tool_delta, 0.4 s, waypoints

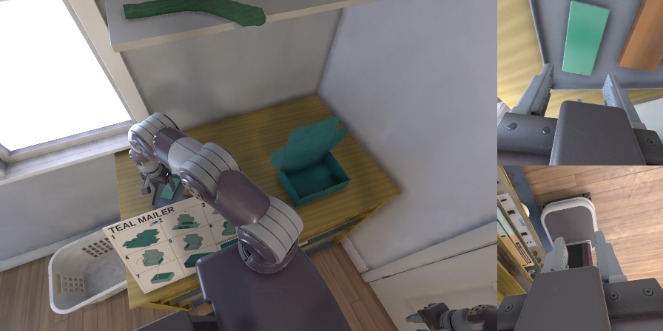R 469 774 -20, -6 100 -3, 36 0 -93, 38. L -344 821 449, 0 100 1, 98 0 -21, 67. Base. Head 68 56. Camera 899, 0 83 56, 100 0 0

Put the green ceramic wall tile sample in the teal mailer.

R500500500500500500500 L521499558500500501500 B500500500
